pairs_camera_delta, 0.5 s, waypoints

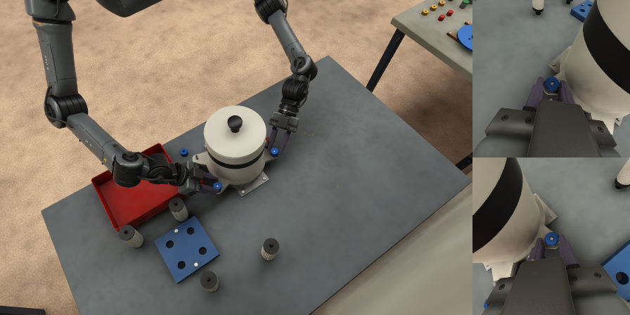R -75 91 1004, 71 29 65, 8 88 -47, 31. L 138 -31 1070, -28 94 19, -93 -31 18, 31. Base. Camera 994, -1 -48 -88

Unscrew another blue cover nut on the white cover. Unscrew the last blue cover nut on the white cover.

R: position x=+12 y=+6 z=-4 rotation rx=+0.1 ry=+0.0 rz=-0.1 grip=-1 | L: position x=-12 y=+6 z=-4 rotation rx=+0.0 ry=+0.1 rz=+0.0 grip=-1 | base forward=+0 left=+0 turn_left=+0.0
